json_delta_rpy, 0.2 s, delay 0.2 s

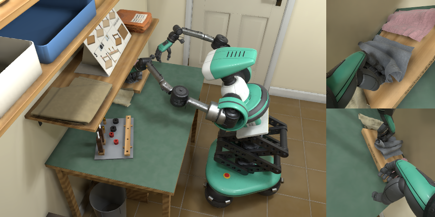R 636 -273 94, 0 0 -100, 77 64 0, 44, tips 15 17 125, 21 76 126, 4 76 125, -12 77 122, -27 79 109. L 789 -68 44, 4 -1 -100, -94 35 -4, 0, tips 16 -40 122, 22 -52 125, 4 -50 123, -12 -48 122, -28 -50 109. Base. Camera 196 1478 1286, 18 -72 -67, -97 -25 0

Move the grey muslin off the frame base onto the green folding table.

{"left": {"position": {"x": -1.7, "y": 3.5, "z": 6.3}, "thumb": {"thumb_x": 0.1, "thumb_y": -1.8, "thumb_z": 0.1}, "index": {"index_x": -0.2, "index_y": 1.1, "index_z": -0.4}}}
